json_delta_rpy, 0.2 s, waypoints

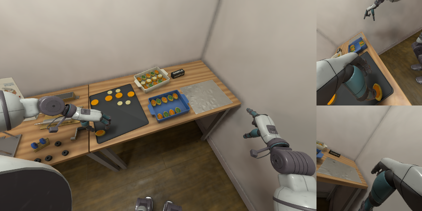R 516 -414 935, 56 -1 -83, 83 -2 56, 86, tips 21 -14 152, 22 130 153, 9 54 93. L 389 388 887, -3 1 -100, -48 88 2, 54, tips 21 -20 153, 34 -95 154, 9 -96 154. Base. Head 9 53. Camera 128 11 1519, 59 9 -80, 15 -99 0

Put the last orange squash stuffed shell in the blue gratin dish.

{"right": {"position": {"x": 0.2, "y": 0.2, "z": 0.4}, "rotation": {"roll": -0.1, "pitch": 0.0, "yaw": 0.0}, "thumb": {"thumb_x": -0.2, "thumb_y": 0.4, "thumb_z": 0.1}, "index": {"index_x": 0.2, "index_y": -0.4, "index_z": -0.1}, "middle": {"middle_x": 0.0, "middle_y": 0.0, "middle_z": -0.1}}, "left": {"position": {"x": -13.0, "y": 28.0, "z": -17.0}, "rotation": {"roll": -0.7, "pitch": -1.7, "yaw": -6.5}, "grip": 0.45, "thumb": {"thumb_x": 0.2, "thumb_y": -0.1, "thumb_z": 0.0}, "index": {"index_x": -0.1, "index_y": 0.4, "index_z": 0.0}}, "base": {"forward": 0.1, "left": 0.0, "turn_left": 0.0}}
